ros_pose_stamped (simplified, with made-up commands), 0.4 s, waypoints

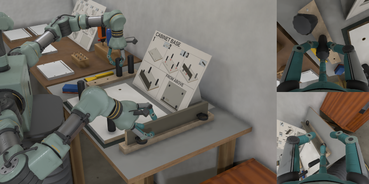R 504 -358 204, 71 28 -64, -60 -24 -77, 46, tips 0 -31 147, 27 15 147, -26 16 147. L 529 438 92, 0 0 -100, 39 -92 0, 27, tips 0 20 146, 19 -11 146, -19 -12 146. Base. Camera 286 -1339 858, 17 87 -47, 98 -20 -3
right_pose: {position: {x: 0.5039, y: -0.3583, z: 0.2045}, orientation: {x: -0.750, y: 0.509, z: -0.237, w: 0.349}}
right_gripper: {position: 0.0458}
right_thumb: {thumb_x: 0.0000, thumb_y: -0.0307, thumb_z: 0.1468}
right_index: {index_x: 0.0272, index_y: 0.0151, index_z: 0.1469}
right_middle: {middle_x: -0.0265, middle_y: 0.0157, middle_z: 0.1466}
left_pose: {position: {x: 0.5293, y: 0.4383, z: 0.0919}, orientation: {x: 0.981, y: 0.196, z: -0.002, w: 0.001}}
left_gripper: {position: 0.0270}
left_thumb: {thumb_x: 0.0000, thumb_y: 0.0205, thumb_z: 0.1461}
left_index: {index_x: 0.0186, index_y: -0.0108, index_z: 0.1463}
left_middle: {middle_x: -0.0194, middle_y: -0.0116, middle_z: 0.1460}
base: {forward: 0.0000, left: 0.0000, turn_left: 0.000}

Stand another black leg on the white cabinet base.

right_pose: {position: {x: 0.5040, y: -0.3579, z: 0.2046}, orientation: {x: -0.750, y: 0.509, z: -0.237, w: 0.349}}
right_gripper: {position: 0.0456}
right_index: {index_x: 0.0270, index_y: 0.0144, index_z: 0.1472}
right_middle: {middle_x: -0.0261, middle_y: 0.0157, middle_z: 0.1466}
left_pose: {position: {x: 0.5375, y: 0.3834, z: 0.1227}, orientation: {x: 0.969, y: 0.245, z: -0.002, w: 0.001}}
left_gripper: {position: 0.0126}
left_thumb: {thumb_x: 0.0000, thumb_y: -0.0024, thumb_z: 0.1343}
left_index: {index_x: -0.0086, index_y: 0.0051, index_z: 0.1280}
left_middle: {middle_x: 0.0084, middle_y: 0.0047, middle_z: 0.1281}
